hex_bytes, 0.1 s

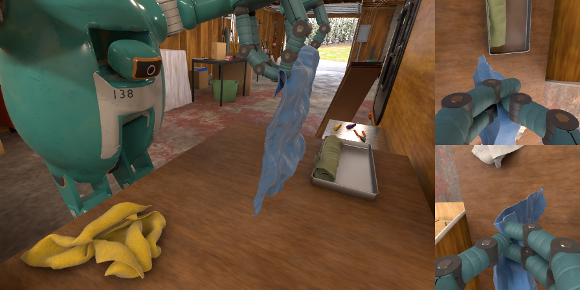R 88 34 344, 31 93 -20, -79 37 50, 0, tips 0 -6 145, 12 4 146, -12 2 146. L 213 19 563, 32 92 -21, 78 -38 -50, 0, tips 0 -2 143, 12 4 143, -12 -3 146. Base. Camera 1138, 1 41 91, 100 -3 0

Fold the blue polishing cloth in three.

800800800800800800FFF800800800800800800800800800800800800800800800FFF800800800800800800800800800800805800
